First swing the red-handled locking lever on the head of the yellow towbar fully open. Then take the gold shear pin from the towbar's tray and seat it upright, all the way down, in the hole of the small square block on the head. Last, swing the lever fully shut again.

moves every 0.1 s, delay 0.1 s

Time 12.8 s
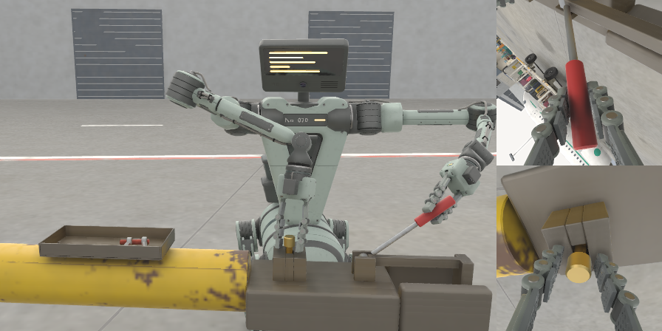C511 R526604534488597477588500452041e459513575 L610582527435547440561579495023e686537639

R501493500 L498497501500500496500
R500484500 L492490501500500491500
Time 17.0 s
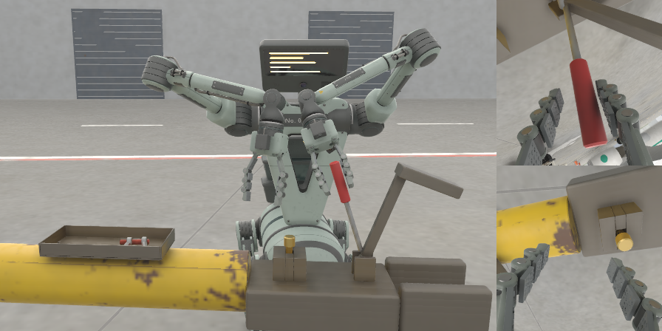C511 R509579546488597477588500452075e440503592 L553566532522572434593465493044e615486586

L495480518
L493476522
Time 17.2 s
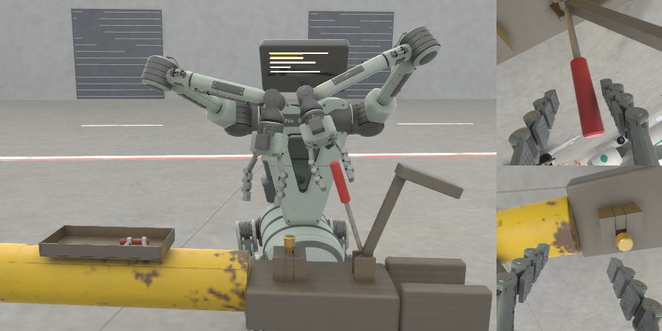C511 R509579546488597477588500452075e440503592 L552562535522572434593465493062e615485588

L492475523e496484514
L493479520
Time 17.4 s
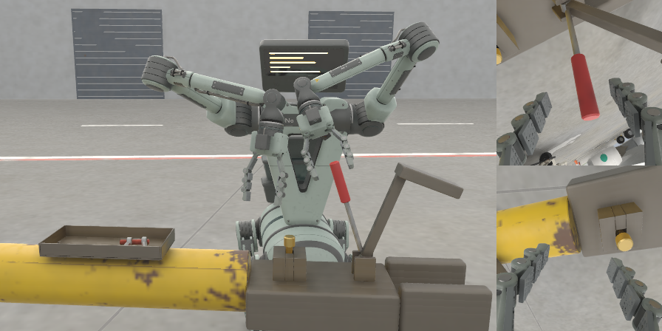C511 R509579546488597477588500452075e440504592 L550557540522572434593465493075e615482590

L495485514
L497492507
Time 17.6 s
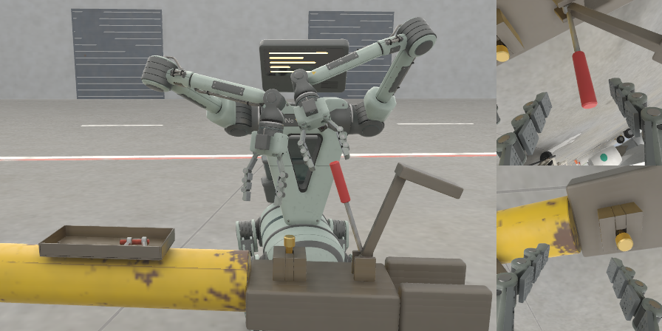C511 R509579546488597477588500452075e440503592 L549552544522572434593465493075e615479593

L499497503
hold
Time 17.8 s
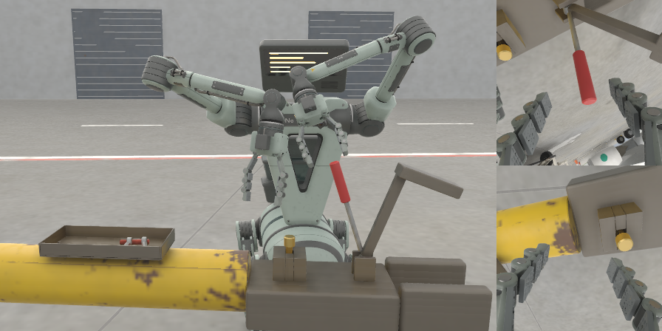C511 R509579546488597477588500452075e440503592 L548551545522572434593465493075e614478594

hold
hold
